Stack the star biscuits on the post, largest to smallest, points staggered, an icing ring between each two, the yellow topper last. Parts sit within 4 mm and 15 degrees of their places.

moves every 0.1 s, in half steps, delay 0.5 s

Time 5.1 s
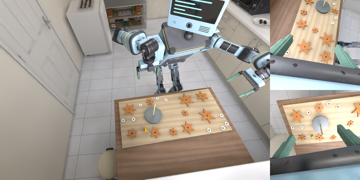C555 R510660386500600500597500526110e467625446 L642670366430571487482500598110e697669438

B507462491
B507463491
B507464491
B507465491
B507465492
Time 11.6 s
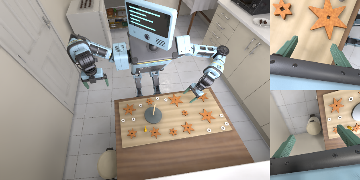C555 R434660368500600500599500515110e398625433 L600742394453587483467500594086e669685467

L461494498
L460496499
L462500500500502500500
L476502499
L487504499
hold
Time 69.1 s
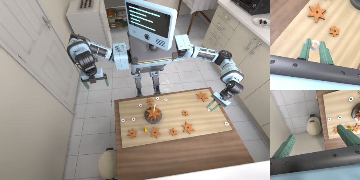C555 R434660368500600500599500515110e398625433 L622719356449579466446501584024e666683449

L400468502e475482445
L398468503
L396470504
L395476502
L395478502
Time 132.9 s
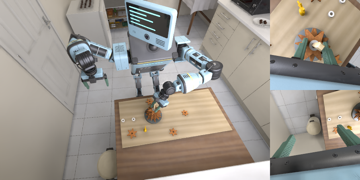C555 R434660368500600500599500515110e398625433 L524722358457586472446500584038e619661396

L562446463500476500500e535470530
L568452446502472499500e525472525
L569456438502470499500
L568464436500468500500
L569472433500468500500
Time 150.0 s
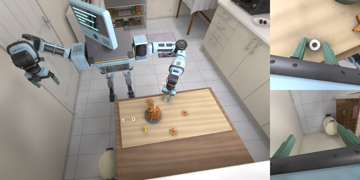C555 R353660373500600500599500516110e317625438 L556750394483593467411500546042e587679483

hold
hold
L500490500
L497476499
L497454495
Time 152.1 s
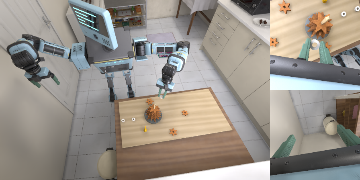C555 R353660373500600500599500516110e317625438 L536699370483593467411500546024e582661454

L498508497
hold
L501502502
hold
hold
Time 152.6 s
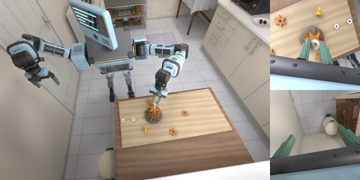C555 R353660373500600500599500516110e317625438 L525698358483593467411500546024e575657440

L499506503
L500512507
L500512504
L501510502
L500508500
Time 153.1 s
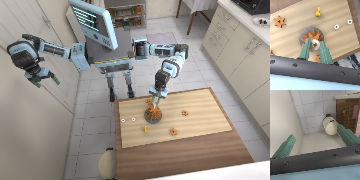C555 R353660373500600500599500516110e317625438 L525699357483593467411500546024e575657440

L500508500
L500514500
L500522500
L500540500
L500556500
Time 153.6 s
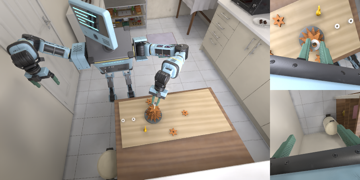C555 R353660373500600500599500516110e317625438 L525701358483593467411500546024e576658440

L500558500
L501550502
L501534502
L498514501
L500504500
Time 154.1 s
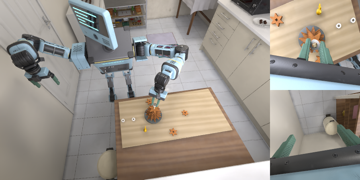C555 R353660373500600500599500516110e317625438 L525709358483593467411500546024e577662440

L500502500
hold
hold
L500502500500500500513
hold
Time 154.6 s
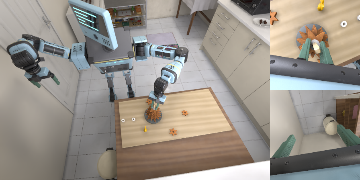C555 R353660373500600500599500516110e317625438 L525718358483593467411500546024e577665440

hold
hold
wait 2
L504498510e503492508
L510492520
L519480533
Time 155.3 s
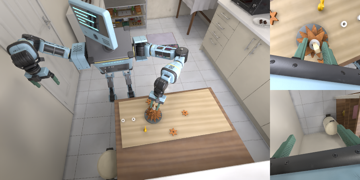C555 R353660373500600500599500516110e317625438 L525718358483593466411500546037e577665440

L525478551500500500519
L518502567
L507534576502502499500
L497560575503514501500
L489574566503524501500
L486578561503530498500
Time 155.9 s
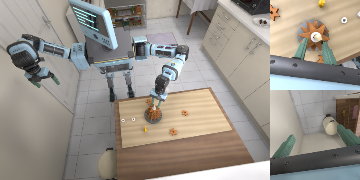C555 R353660373500600500599500516110e316625438 L528715364483593466411500546038e579664445

L485576559503532498500
L490564551502526499500
L495548541502520499500
L498530527502512499500e502502511
L500514514502506499500
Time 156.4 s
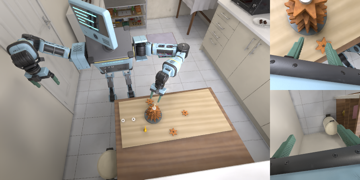C555 R353660373500600500599500516110e316625438 L528731385479593471419500559056e586672461

L500504504
hold
L500502500
hold
hold
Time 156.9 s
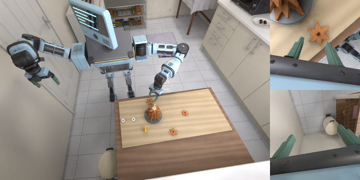C555 R353660373500600500599500516110e317625438 L526742394476594476430501571056e586675466

L499510498
L497524499500498500500
L498528501
L500526500
L500520500
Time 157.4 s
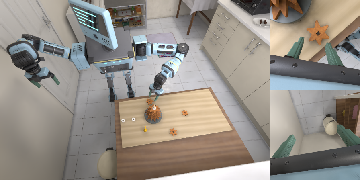C555 R353660373500600500599500516110e317625438 L526743395476594476430500572056e587675466

L498514501
hold
L500502500
hold
L500500500500500500476
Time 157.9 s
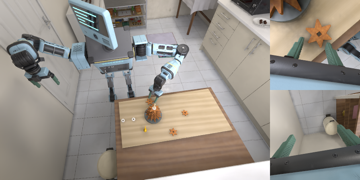C555 R353660373500600500599500516110e317625438 L526749395476594476430500571056e586677465

hold
hold
hold
hold
hold
L500500500498500501494
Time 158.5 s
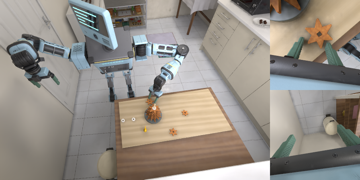C555 R353660373500600500599500516110e317625438 L526750395476594476430500571054e586677464

hold
hold
hold
hold
L500488500
L500476500
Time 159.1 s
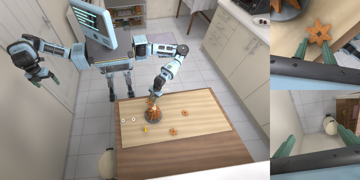C555 R353660373500600500599500516110e317625438 L526750395476594476430501571038e586677464

L501456497
L501438497
L501418494503498501500
L500404493
Re502500499 L500400488e498470497
L502400485500498500500e496468490
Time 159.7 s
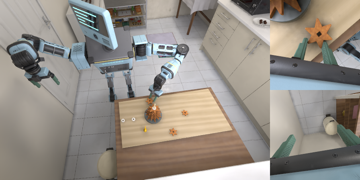C555 R353660373500600500599500516110e317625438 L526745395476594475430501571038e586676466

L504400476e495466484
L504406469
L507412458
L508420445500498500500
L512446424
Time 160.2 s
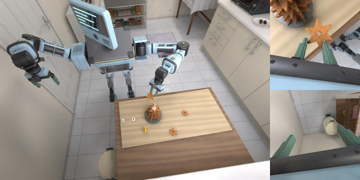C555 R353660373500600500599500516110e317625438 L526719392476594476429500570038e586670466

L513472412499498498500
L513498419
L511514434e482494457
L509516454e487494472
L505512473
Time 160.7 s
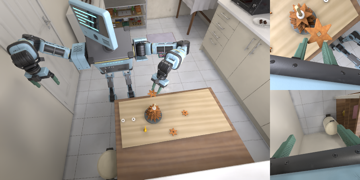C555 R353660373500600500599500516110e317626438 L528697381476594476428500569038e584662458

L501508487
L500508496
hold
hold
L501500502
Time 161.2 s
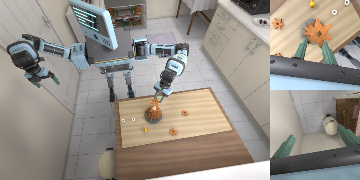C555 R353660373500600500599500516110e317625438 L531698363476594476428500569038e578658445

hold
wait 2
L498506501
L497510502
L499512503
L500510500
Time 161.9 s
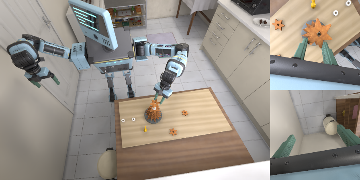C555 R353660373500600500599500516110e317625438 L531699363477594475428500569038e578659444

L500508500
L498508501
L500512500
L500520500
L500536500
L500548500
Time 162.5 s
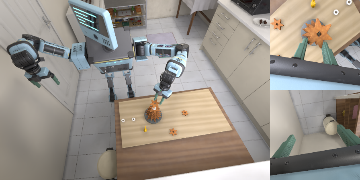C555 R353660373500600500599500516110e317625438 L530701363477594475428500569038e578660444

L500550500
L498544501
L500528500
L500512500
hold
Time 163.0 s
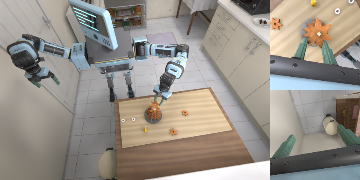C555 R353660373500600500599500516110e317625438 L530706363477594475428500569038e579662444

hold
L500500500500500500513
hold
hold
hold
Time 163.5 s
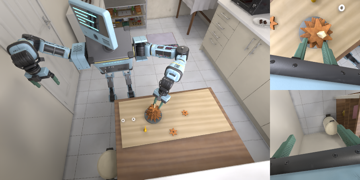C555 R353660373500600500599500516110e317625438 L530716363477594475428500569038e579665444

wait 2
L500490500
L500474500500498500500
L498452501500496500500e498476504
L494434499500492500500
L481420493500482500500
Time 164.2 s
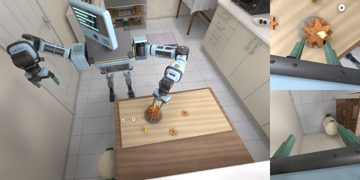C555 R353660373500600500599500516110e317625438 L530716363477594475428500569051e579665444

L464416487500472500500
L436438481498466501500
L416472475498464501500e457460447
L412510473500464500500e452466443
L413534474500464500491
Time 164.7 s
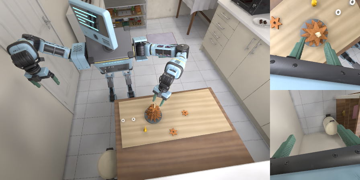C555 R353660373500600500599500516110e317625438 L529704363478594474424500565051e579661444

L423554480498464501500
L432564481497464499500
L440572483497464499500
L445578485498464501500
L454584487498464501500
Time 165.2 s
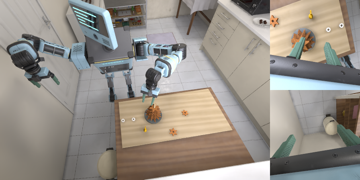C555 R353660373500600500599500516110e317625438 L507697356488594467406500534048e566650429

L460592489497464499500e449524452
L469596491497464499500e448530455
L477594493498466501500e458538463
L486584497500474500500
L494562499499482498500
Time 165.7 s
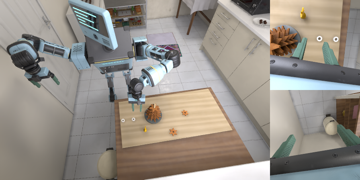C555 R353660373500600500599500516110e317625438 L492715351499593464400500503042e556652417

L498540501498488501500
L500522500498494501500
L500508500500498500500
hold
hold
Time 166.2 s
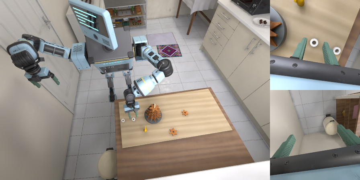C555 R353660373500600500599500516110e317625438 L485739349510593465403501474042e543662406

hold
L500510500
L500520500
L498526501
L500524500
L500518500
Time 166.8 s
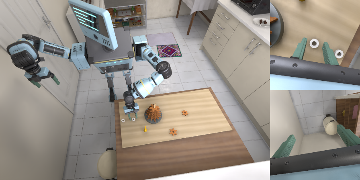C555 R353660373500600500599500516110e317625438 L485744350511593464405500470042e541665404

L500512500
hold
hold
L500502500500500500481
hold
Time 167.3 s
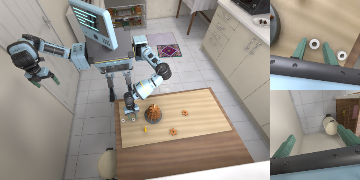C555 R353660373500600500599500516110e317625438 L485749350511593464405500470042e541668404

hold
hold
hold
hold
L502492499
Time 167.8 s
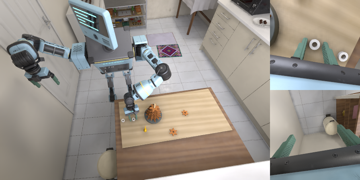C555 R353660373500600500599500516110e317625438 L485750350511593464405500470026e541669403

L503478501
L504454500500506500500
Re498500501 L506436501500514500500e517458515
L513418501500522500500e528448525
L521408503500528500500e538448535
L529404505500530500500
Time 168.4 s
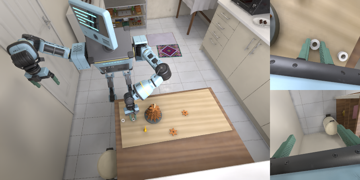C555 R353660373500600500599500516110e317625438 L485748350511593464405500470024e541668404

L538406507500532500500
L546412509500534500500
L551416510501534502500
L560422512503534501500
L570428513502534499500
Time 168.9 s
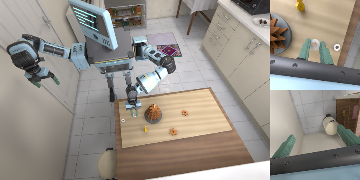C555 R353660373500600500599500516110e317625438 L489728350504593462401500488024e548658409

L575440514500534500500e547496560
L581452516500532500500
L576474516500526500500
L565494513500520500500
L543508508500512500500
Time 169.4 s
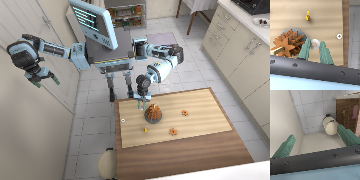C555 R353660373500600500599500516110e317625438 L503704353492593463402500520024e562651424

L524514504502508499500
L510512501
L503508501
hold
hold
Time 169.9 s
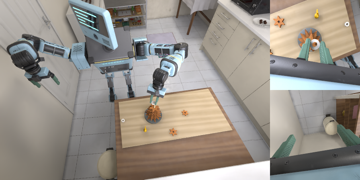C555 R353660373500600500599500516110e317625438 L523696358483593466410500544024e574654439

hold
L498508501
L499514503
L499514503
L498510501
L500508500
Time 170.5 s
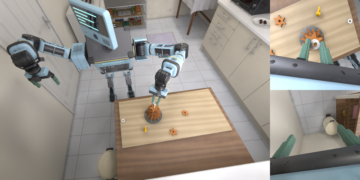C555 R353660373500600500599500516110e317625438 L525698358483593467411500546024e575656440

L500508500
L500512500
L500518500
L500530500
L500540500e504510502
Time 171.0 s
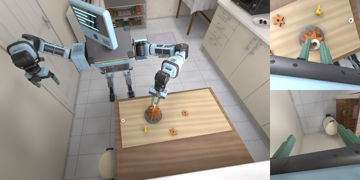C555 R353660373500600500599500516110e317625438 L525701358483593467411500546024e576657440

L500544500e504510502
L500538500e503510501
L500524500
L500510500
L500502500
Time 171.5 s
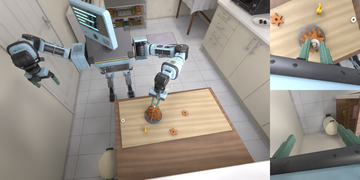C555 R353660373500600500599500516110e317625438 L525708358483593467411500546024e576659440

hold
hold
L500502500500500500513
hold
hold
hold
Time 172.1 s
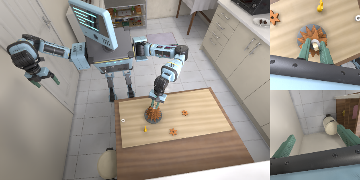C555 R353660373500600500599500516110e317625438 L525714358483593467411500546024e577661440

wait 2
L504494507
L507486515
L513470525
L522460531500500500515
L546466513
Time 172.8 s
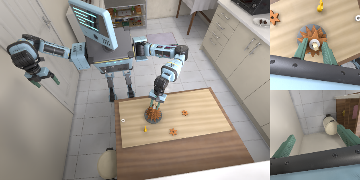C555 R353660373500600500599500516110e317625438 L525714358483593467411500546037e577661440

L565480490500502500500
L569506464502504499500
L565528445
L557542436502502499500e486510462
L552548437502502499500e481510455
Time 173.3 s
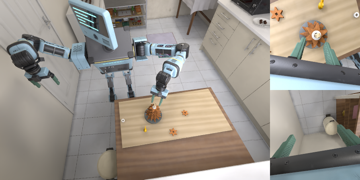C555 R353660373500600500599500516110e317625438 L529707364483593467411500546052e579660446

L549554436500504500500e480514456
L546556438499504498500
L544560439
L541564441499502498500
L537570446
